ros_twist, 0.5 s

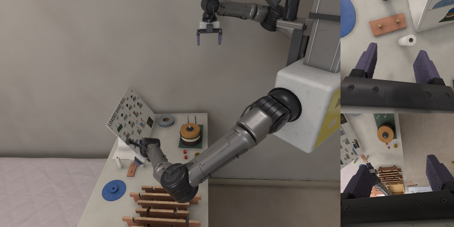R 546 29 574, 0 7 -100, -66 -75 -5, 94. L 514 547 118, 56 16 -81, 37 -93 7, 66. Base. Camera -307 816 987, 70 -41 -59, -57 -81 -12

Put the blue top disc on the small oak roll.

right_twist: {linear: {x: 0.000, y: 0.000, z: 0.000}, angular: {x: 0.00, y: 0.00, z: 0.00}}
right_gripper: {position: 0.094}
left_twist: {linear: {x: 0.002, y: 0.230, z: -0.055}, angular: {x: 0.05, y: 0.06, z: 0.33}}
left_gripper: {position: 0.066}
cmd_vel: {linear: {x: 0.000, y: 0.000}, angular: {z: 0.000}}
